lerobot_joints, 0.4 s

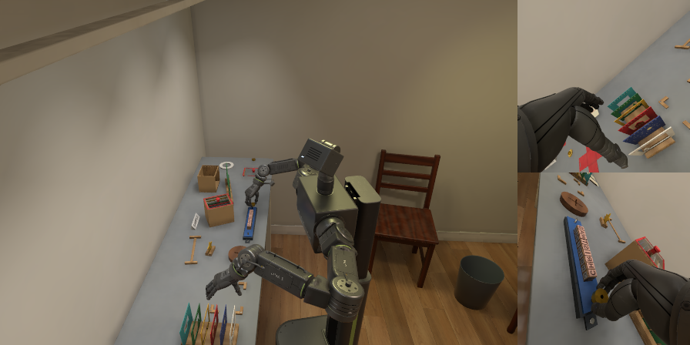R joints 108 125 -122 109 105 -53 -55, 279 -502 916, 0 0 -100, 86 51 0, 20, tips 12 22 104, 20 54 105, 5 55 105, -8 37 47, -18 35 42. L joints -49 105 60 121 82 -63 36, 481 290 1129, 0 0 -100, -98 20 0, 81, tips 13 10 103, 18 -89 104, 3 -90 105, -11 -90 102, -24 -88 86. Torso joints 763. Base. Camera 480 1131 2079, -12 -85 -50, -99 15 -2
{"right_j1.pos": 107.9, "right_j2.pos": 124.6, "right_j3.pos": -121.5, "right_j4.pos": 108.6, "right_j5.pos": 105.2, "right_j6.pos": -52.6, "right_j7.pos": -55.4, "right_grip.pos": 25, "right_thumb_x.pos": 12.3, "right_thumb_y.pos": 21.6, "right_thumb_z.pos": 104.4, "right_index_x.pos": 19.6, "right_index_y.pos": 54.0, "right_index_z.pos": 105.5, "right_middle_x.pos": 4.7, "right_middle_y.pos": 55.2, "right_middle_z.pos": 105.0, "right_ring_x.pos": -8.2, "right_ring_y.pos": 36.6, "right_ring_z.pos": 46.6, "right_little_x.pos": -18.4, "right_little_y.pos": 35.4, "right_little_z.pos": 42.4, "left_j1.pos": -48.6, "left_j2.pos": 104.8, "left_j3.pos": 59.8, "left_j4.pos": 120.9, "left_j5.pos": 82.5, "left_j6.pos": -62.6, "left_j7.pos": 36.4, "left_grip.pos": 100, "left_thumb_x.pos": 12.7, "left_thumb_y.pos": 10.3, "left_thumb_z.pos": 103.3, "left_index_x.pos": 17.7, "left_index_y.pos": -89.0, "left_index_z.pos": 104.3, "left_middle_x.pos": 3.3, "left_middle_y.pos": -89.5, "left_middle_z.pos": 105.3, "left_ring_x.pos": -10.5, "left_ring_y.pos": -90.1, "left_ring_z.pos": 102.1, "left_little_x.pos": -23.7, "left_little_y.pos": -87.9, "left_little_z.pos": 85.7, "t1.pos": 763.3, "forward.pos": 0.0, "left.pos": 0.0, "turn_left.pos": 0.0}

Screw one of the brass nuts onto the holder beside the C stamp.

{"right_j1.pos": 109.0, "right_j2.pos": 123.4, "right_j3.pos": -123.5, "right_j4.pos": 106.8, "right_j5.pos": 106.8, "right_j6.pos": -52.4, "right_j7.pos": -56.9, "right_grip.pos": 6, "right_thumb_x.pos": 13.1, "right_thumb_y.pos": 30.2, "right_thumb_z.pos": 102.3, "right_index_x.pos": 19.3, "right_index_y.pos": 49.5, "right_index_z.pos": 104.2, "right_middle_x.pos": 5.2, "right_middle_y.pos": 49.8, "right_middle_z.pos": 103.2, "right_ring_x.pos": -8.3, "right_ring_y.pos": 36.2, "right_ring_z.pos": 46.9, "right_little_x.pos": -18.2, "right_little_y.pos": 35.4, "right_little_z.pos": 42.4, "left_j1.pos": -48.6, "left_j2.pos": 104.8, "left_j3.pos": 59.8, "left_j4.pos": 120.9, "left_j5.pos": 82.5, "left_j6.pos": -62.6, "left_j7.pos": 36.4, "left_grip.pos": 100, "left_thumb_x.pos": 12.7, "left_thumb_y.pos": 10.3, "left_thumb_z.pos": 103.3, "left_index_x.pos": 17.7, "left_index_y.pos": -89.0, "left_index_z.pos": 104.3, "left_middle_x.pos": 3.3, "left_middle_y.pos": -89.5, "left_middle_z.pos": 105.2, "left_ring_x.pos": -10.5, "left_ring_y.pos": -90.1, "left_ring_z.pos": 102.1, "left_little_x.pos": -23.7, "left_little_y.pos": -87.9, "left_little_z.pos": 85.7, "t1.pos": 763.3, "forward.pos": 0.0, "left.pos": 0.2, "turn_left.pos": 0.0}
